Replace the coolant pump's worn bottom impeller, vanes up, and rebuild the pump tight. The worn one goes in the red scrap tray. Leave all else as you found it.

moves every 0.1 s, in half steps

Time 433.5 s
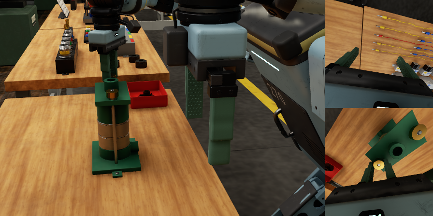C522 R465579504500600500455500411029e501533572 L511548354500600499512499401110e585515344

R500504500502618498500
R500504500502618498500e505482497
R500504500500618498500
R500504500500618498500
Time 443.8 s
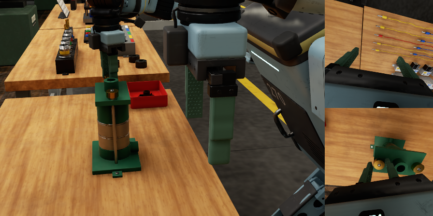C522 R465579504500600500555500416034e499539571 L511548354499600499512499401110e585515344

R500500500500570500500
R500500500500610500500
R500502500500618500500
R500502500500618500492e505486503
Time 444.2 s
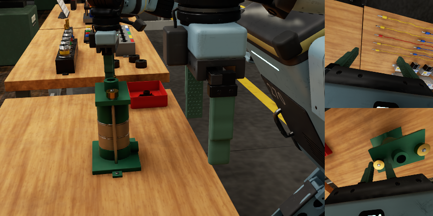C522 R465579504500600500490500400029e500537572 L511548354499600499512499401110e585515344

R500502500500620498500
R500502500500618498500
R500502500502618498500e504484499
R500502500502618498500
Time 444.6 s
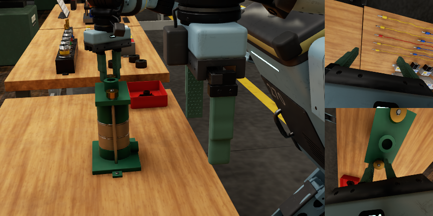C522 R465579504500600500416500446029e501533572 L511548354499600499512499401110e585515344

R500502500500618498500
R500502500500618498500e506482499
R500502500500618498500
R500502500500618498500
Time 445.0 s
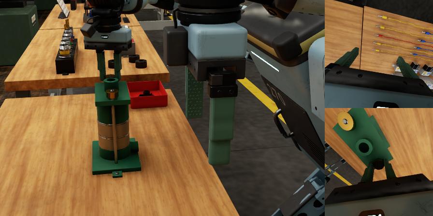C522 R465579504499600500405500532029e502530572 L511548354500600499512499401110e585515344

R500502500500618498500
R500502500500616498500e505480495
R500502500500618498500
R500502500500618498500
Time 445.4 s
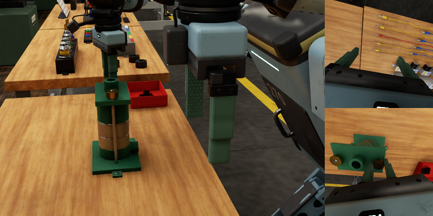C522 R465579504499600500466500594029e503526571 L511548354499600499512499401110e585515344

R500504500500618498500e506482493
R500504500500618498500
R500504500500620498500
R500504500500620498500e508478493
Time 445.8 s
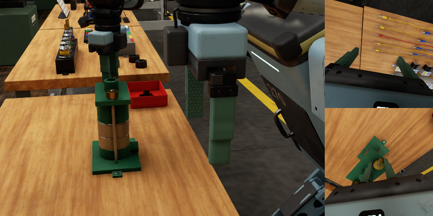C522 R465579504499600500552500585029e505522570 L511548354499600499512499401110e585515344

R500504502500618498500
R500504502500618498500
R500504502500610498500
R500504502500568498500
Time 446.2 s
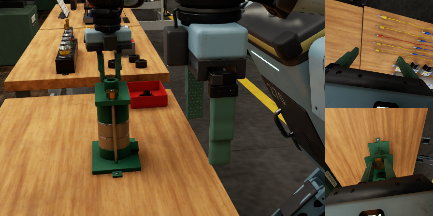C522 R465579504499600500599501516029e506517569 L511548354499600499512499401110e585515344

R500504502500524498500
R500504502500504498500
hold
R500500500500500500500
hold
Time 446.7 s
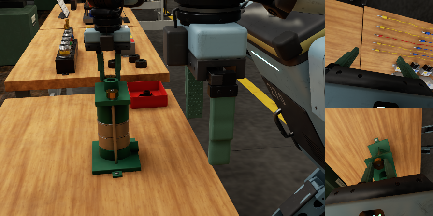C522 R465579504499600500600501504029e507517569 L511548354499600499512499401110e585515344

hold
hold
R500502500500448498510e486530507
R500502502500398500508
R500502502500384500500
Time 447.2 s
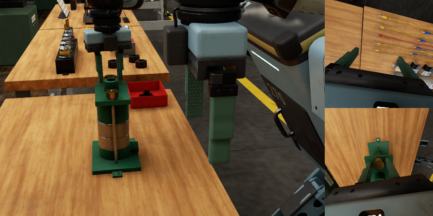C522 R465580504500600500591500540037e505522570 L511548354499600499512499401110e585514344

R500500500500382500500
R500500500500382502500
R500500500500382502500e495514503
R500500500500382500500
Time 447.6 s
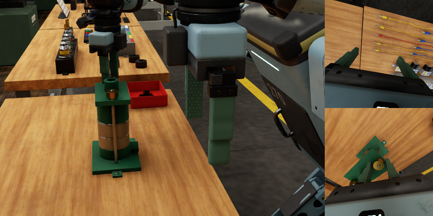C522 R465580504500600500526500597037e503526571 L511548354500600499512499401110e585515344

R500500498498382500500
R500500500498386500500
R500500500500392502500e500504502
R500500500500390502500
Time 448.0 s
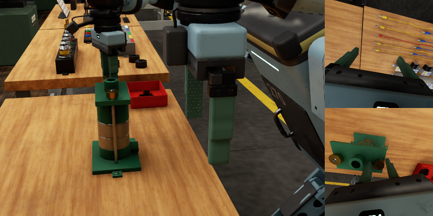C522 R465580504500600500443500582037e502529571 L511548354500600499512499401110e585515344

R500498500500384500500e496510499
R498500502500382500500
R500500500500382500500e496514501
R500500500500382500500
